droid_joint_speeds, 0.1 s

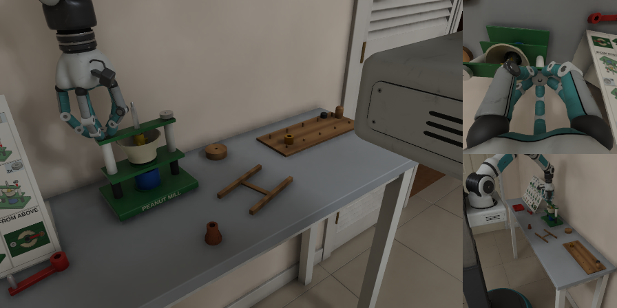R joints -33 55 71 0 53 -11, 612 364 1033, -1 0 -100, 71 70 -1, 23, tips 0 -20 145, 19 -7 146, 13 15 145, -11 16 145, -19 -6 146. Torso joints 863. Base. Camera -6 458 1288, 74 -46 -49, -55 -83 -4

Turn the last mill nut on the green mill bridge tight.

[0.00, 0.02, -0.04, 0.01, 0.02, 1.94, 0.94, 0.000, 0.000, 0.000, 0.000, 0.000, 0.000, 0.000, 0.000, 0.000, -0.009, -0.003, 0.012, -0.005, 0.014, 0.003, 0.000, 0.000, 0.000, 0.00]
